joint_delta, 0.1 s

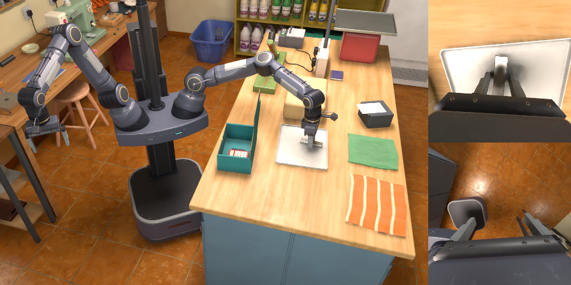R joints 30 2 -5 94 -17 72 -31, 327 -476 1005, 0 0 -100, 0 -100 0, 110. L joints -121 -54 -120 53 -68 81 35, 524 584 869, 7 9 -99, 75 -66 0, 41. Torso joints 457. Base. Camera 1561 -210 1938, -72 24 -65, 33 95 -2

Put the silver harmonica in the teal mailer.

L502501501503500497501498 B500500500
